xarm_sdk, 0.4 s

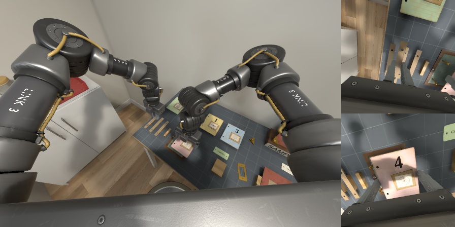R 373 -99 52, 0 0 -100, -65 -76 0, 99. L 533 59 67, 0 0 -100, -65 -76 0, 15. Base. Camera 125 -5 609, 62 -4 -79, -6 -100 0
right.set_servo_cartesian([373.0, -99.4, 52.0, 179.8, 0.1, -40.4])
right.set_gripper_position(768)
left.set_servo_cartesian([533.2, 59.5, 67.1, -179.9, -0.1, -40.4])
left.set_gripper_position(119)
base.move(0.0, 0.0, 0.0)

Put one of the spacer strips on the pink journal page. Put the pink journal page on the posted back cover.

right.set_servo_cartesian([388.0, -82.8, 48.2, 179.8, 0.1, -40.3])
right.set_gripper_position(742)
left.set_servo_cartesian([533.1, 59.6, 67.1, -179.9, -0.1, -40.4])
left.set_gripper_position(91)
base.move(-0.2, 0.0, 0.0)
